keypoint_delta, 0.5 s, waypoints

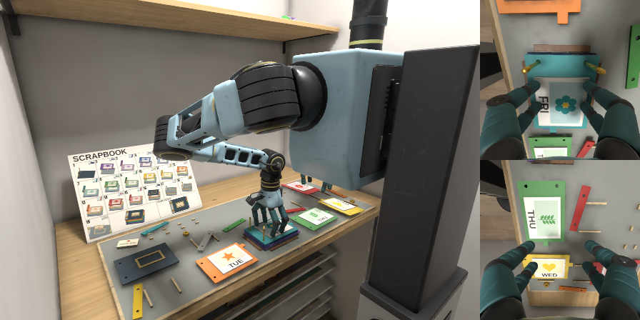R 284 373 916, 0 100 0, -61 0 79, 72, tips 19 -44 131, 19 44 131, -19 44 131, -19 -44 131. L 90 452 750, 0 100 0, -59 0 81, 61, tips 19 41 131, 19 -37 131, -19 -37 131, -19 40 131. Base. Camera 501, 0 29 96, 100 1 0

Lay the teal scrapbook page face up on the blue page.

R500500500503500496498500503t500500501i500500500m500500500r500500500 L499480500490499513507500489t500505500i500490500m500491500r500505500 B500500500
